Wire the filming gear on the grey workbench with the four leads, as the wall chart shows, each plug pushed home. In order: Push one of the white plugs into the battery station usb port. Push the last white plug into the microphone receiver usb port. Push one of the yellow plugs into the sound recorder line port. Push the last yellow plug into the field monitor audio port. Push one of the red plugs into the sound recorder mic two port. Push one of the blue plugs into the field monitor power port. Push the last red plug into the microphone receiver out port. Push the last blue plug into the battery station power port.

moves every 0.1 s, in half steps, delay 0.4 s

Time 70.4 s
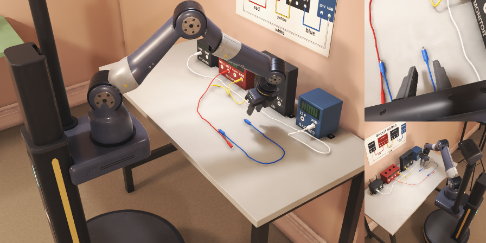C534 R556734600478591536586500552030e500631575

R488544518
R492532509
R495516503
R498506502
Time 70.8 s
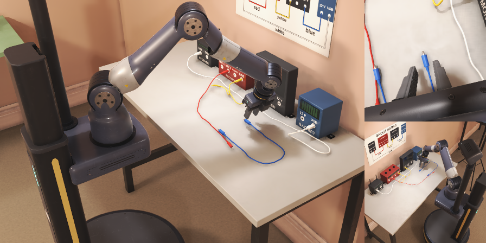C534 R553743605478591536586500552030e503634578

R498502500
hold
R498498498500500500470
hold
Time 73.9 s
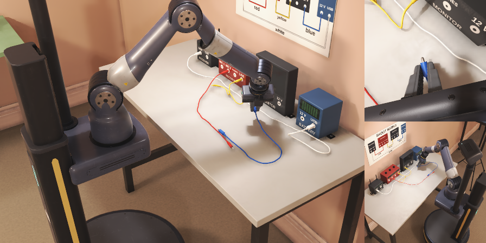C534 R561738611505591542599500489010e496626579

R525498507500560498500
R529498510500558498500
R531502510500552500500
R532506515500534500500
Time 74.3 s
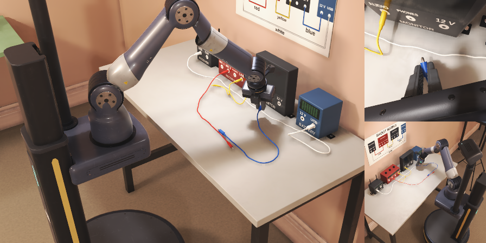C534 R567738613523591535584500446010e494624582

R531510517500516500500
R520506510500506500500
R505502503
hold
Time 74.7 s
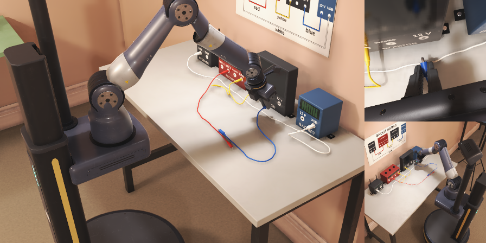C534 R574738616535591523556500417010e494626587

hold
hold
R506498501502502500500
R514496503
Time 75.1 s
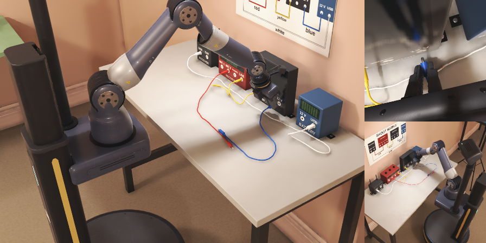C534 R577740618536591522552499415010e496628589

R516498503
R513498505
R513498509
R514498509
R516498509
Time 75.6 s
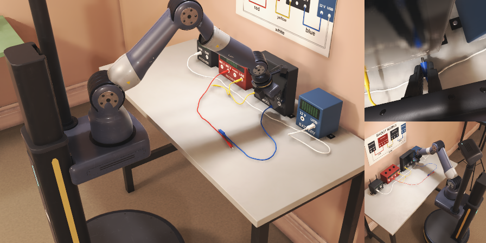C534 R579739618536591522552500414010e497629589

R520498510
hold
R513498507
R505498503
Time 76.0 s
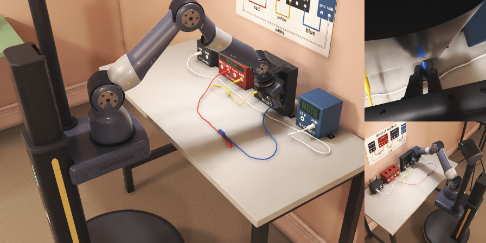C534 R581740619535591522552500414010e498631589

R498498498
hold
R498498498
hold
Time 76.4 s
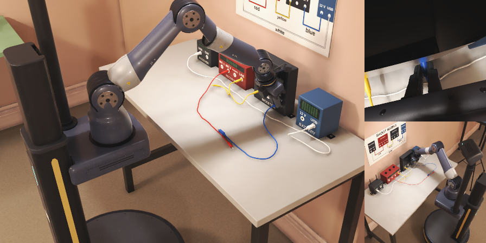C534 R582740620535591522552500414010e499632590

hold
R498498498500500500514
hold
hold
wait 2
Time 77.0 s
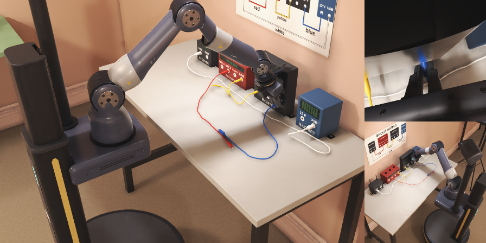C534 R582740620536591522552500414010e498631590

hold
R487480493500502500503
R475462483500508500505
R460458467500526498500
R448472455500544500500
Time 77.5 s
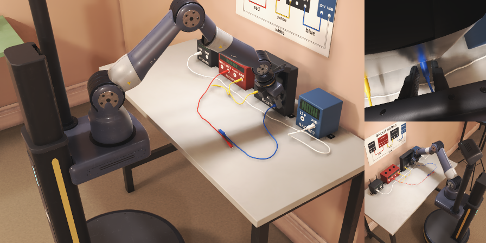C534 R582739620536591522552500414024e498631589

R441486449500556500500
R441496447500562500500
R439500447500564500500
R440502445500564500500
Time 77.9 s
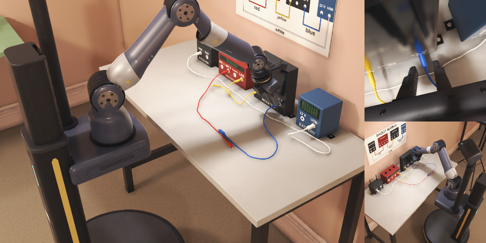C534 R575733615539590517539500408029e490622587

R440502445500566500500
R439502447500566502500
R437502447500566502500
R437502447500564500500
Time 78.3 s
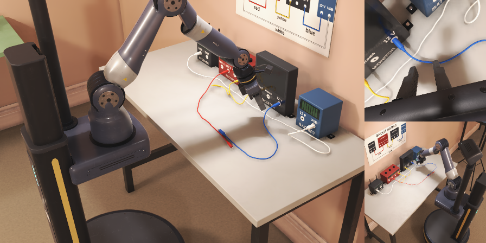C534 R562732603543590498494500400029e482615587

R437502447500564500500
R437502448500564500500
R438504453500562500500
R443502458500556500500
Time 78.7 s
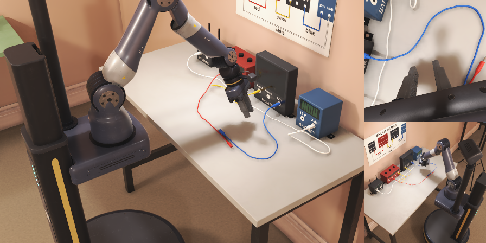C534 R551733594537591481453500412029e479613587

R458500467500542502500
R472500478500528502500
R484500489500514500500
R495500495
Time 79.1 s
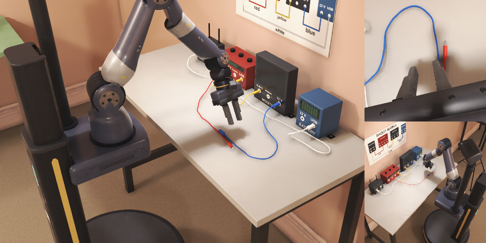C534 R535733582523591465415501447029e476610586

hold
hold
hold
hold
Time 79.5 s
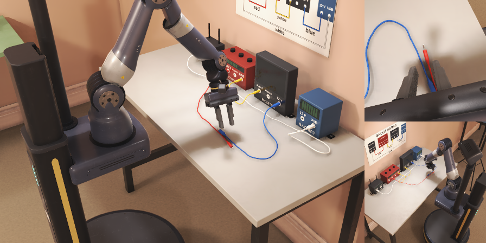C534 R530733578516591461407500463029e475610585

R500500500
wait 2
R502516490500500500494
R506536479500500500487
R508548473
R508550473
R506546479
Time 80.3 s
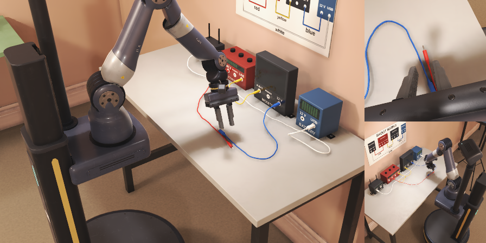C534 R530734578516591461407500463029e475610586

R505534487
R502520492
R498510498500500500500
R498504500
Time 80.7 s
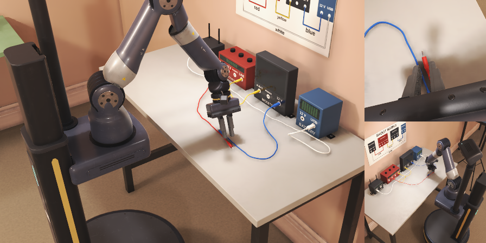C534 R532745572516591461407500463016e485617585

hold
R498502500500500502483
hold
hold
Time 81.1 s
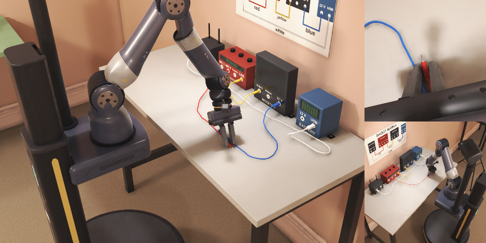C534 R533748571516591461407500463017e487619585

hold
hold
hold
R496480499
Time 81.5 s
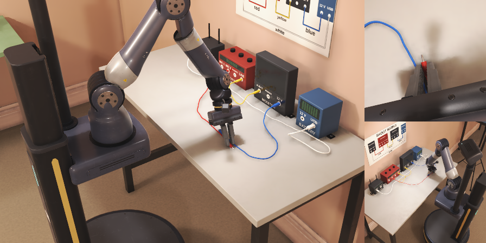C534 R533748571516591461407500463009e487619585

R496456501500498500500
R496430511500494500500
R492420529500490500500
R487442567500478500500
R481474602500466500500
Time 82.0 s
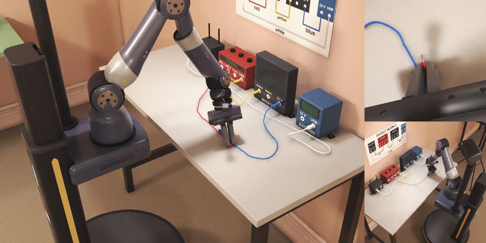C534 R533746571516591461407500463008e484616584

R480492620500460500500
R479498622500458500500
R479500622500458500500
R479502622502458500500
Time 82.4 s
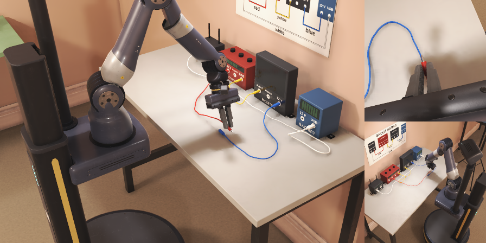C534 R531732582521591463413500451008e472609588

R479502626502458500500
R479500624502458502500
R479500624502458502500
R479500624502458500500
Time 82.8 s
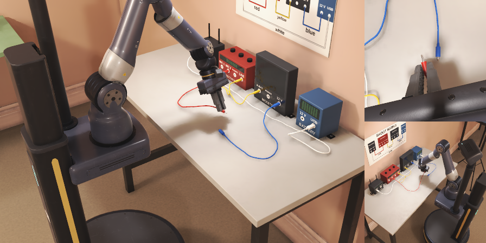C534 R527732609532590471432500426008e467610599

R479500626502458500500
R477500624502458500500
R477500626502458500500
R477500624502458500500
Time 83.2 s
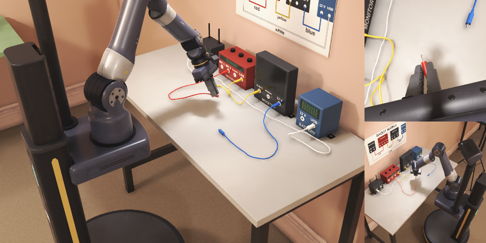C534 R523732633537591480455499411008e464612607

R477498624502458500500
R477498624502458500500
R475500624502458500500
R475500624500458500500
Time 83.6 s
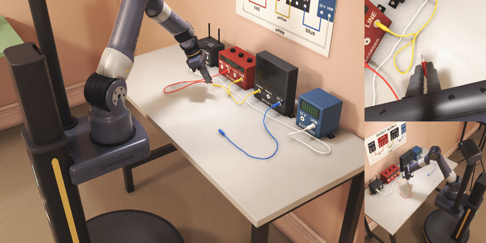C534 R517732665542591495489499401008e460618620

R475498622500458498500
R478500620502460500500
R488510610502464500500
R500522590502472500500
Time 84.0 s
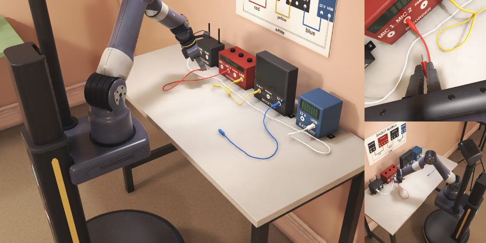C534 R512732692541591508521499402008e458626630

R512530560502484500500
R519530528
R515518507
hold
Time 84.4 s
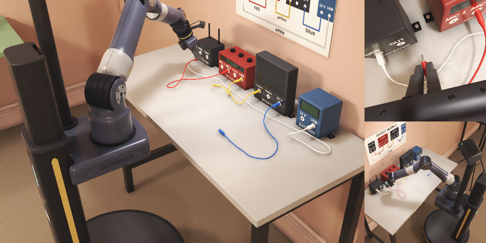C534 R509734718537591519548499412008e459638641

hold
hold
hold
hold
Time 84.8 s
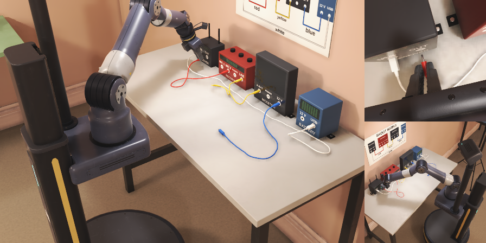C534 R511739724536591522552500414008e461644643

R499496496
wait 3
R506498501500498500500
R513498507
R517498507
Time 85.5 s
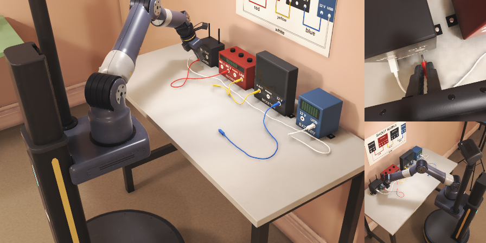C534 R511739724536591522552500414008e461643643

R515498507
R517498507
R519498508
R518498510
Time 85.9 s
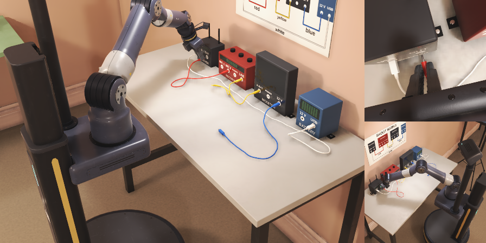C534 R513739725536591522552500415008e462645644

R522496511
R518498510
hold
R506498501
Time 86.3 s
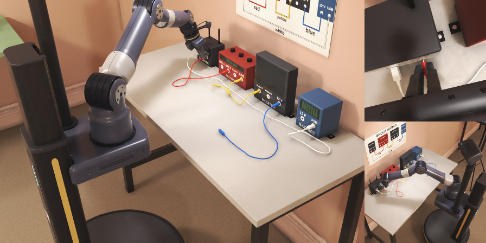C534 R515739726535591521553500415008e463648645

R500498498
R499498496
hold
hold
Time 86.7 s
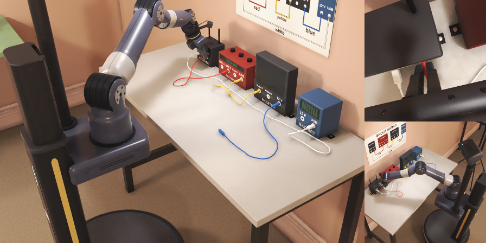C534 R516739727534592521552500415008e463649645

R501498496500500498514
hold
hold
hold
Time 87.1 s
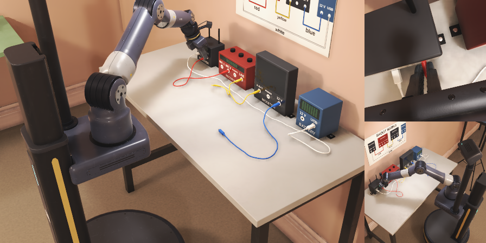C534 R516739727535591522553500415008e463648645

hold
hold
R492480490500500500504
R486464477500496500507
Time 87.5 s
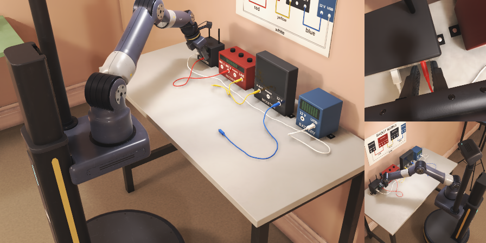C534 R516739727536591522553500415022e463648645

R490460449500488500500
R498468418500478500500
R507480395500470502500
R513494386500466502500
R515502385500466500500
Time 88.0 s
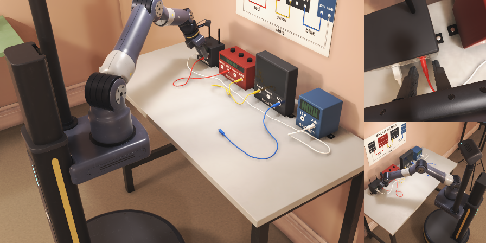C534 R514734724536591523555500416029e462639640

R516502383500464500500
R515500385500464500500
R515500385500464500500
R516502383498464500500
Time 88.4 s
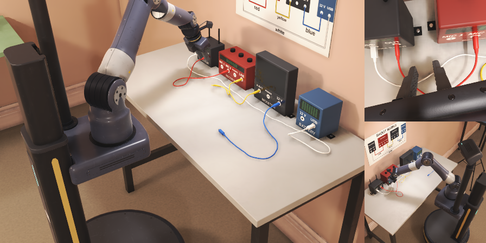C534 R516731704530591529570500429029e463627629

R516502381498464500500
R516502383500464500500
R513502384500464500500
R513502384498462500500
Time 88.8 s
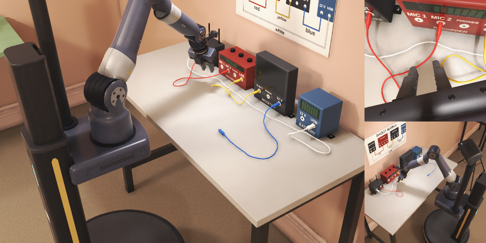C534 R519732676520590538588500453029e468615610

R516500383498462500500
R515502385500464500500
R514502382500464500500
R514502382498464500500
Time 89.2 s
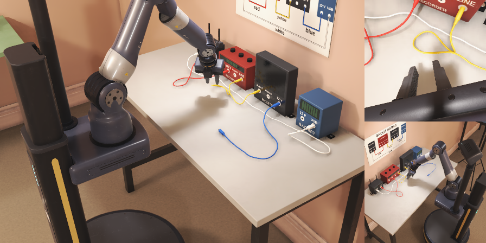C534 R522732650510590542597500478029e473612596

R516502381498462500500
R516504381498462502500
R515504385498464502500
R514502391498466500500
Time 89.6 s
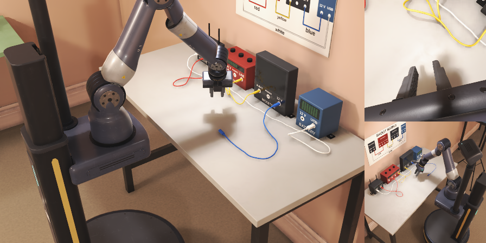C534 R525732628500590543600500501029e477611586

R514502403498470500500
R511502425498478500500
R506502450498484500500
R503500476
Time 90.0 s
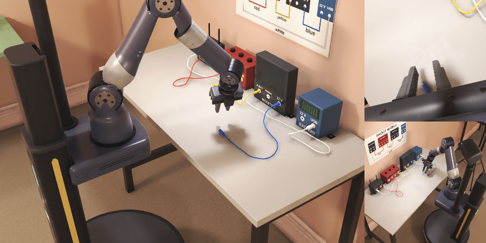C534 R528733602488590541596500528029e483613574

hold
R500500500
hold
hold
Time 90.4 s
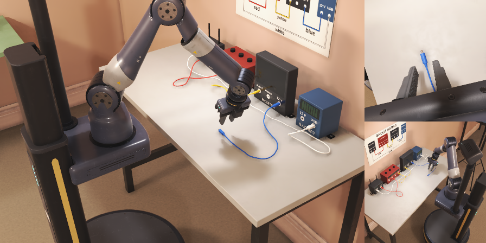C534 R530733585481590538589500545029e486616566

hold
R498500502
hold
R500500502
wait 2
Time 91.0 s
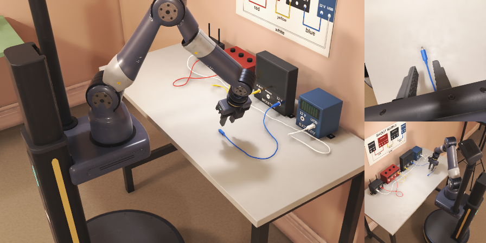C534 R531733584481591538589500545029e486616566

hold
R492516509
R486534518
R483546521
